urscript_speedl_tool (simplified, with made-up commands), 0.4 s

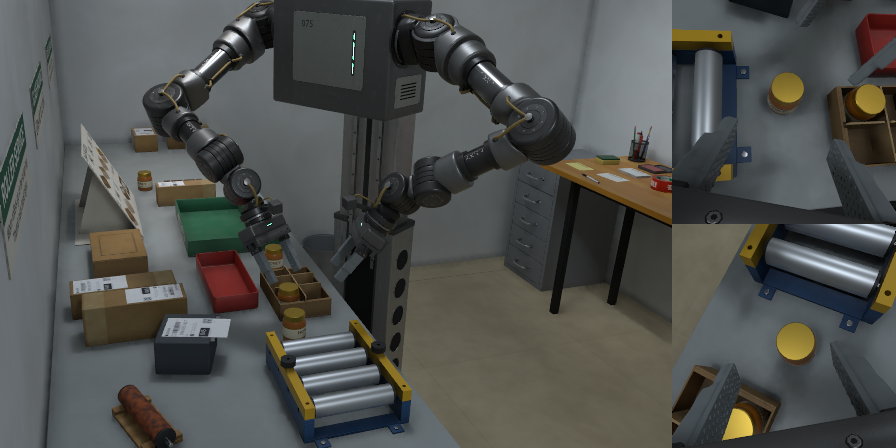R -90 621 1340, 48 82 -32, -56 1 -83, 74. L 31 595 1316, -59 81 -6, -9 0 100, 74. Base. Camera 1570, 1 35 94, 100 -4 0

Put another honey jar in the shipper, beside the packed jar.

right: speedl(in_tool([0.010, 0.009, 0.007, -0.05, 0.00, 0.07]), a=5)
right: rq_move(84)
left: speedl(in_tool([0.000, 0.000, 0.000, 0.00, 0.00, 0.00]), a=5)
left: rq_move(84)
set_base([0.000, 0.000, 0.000])
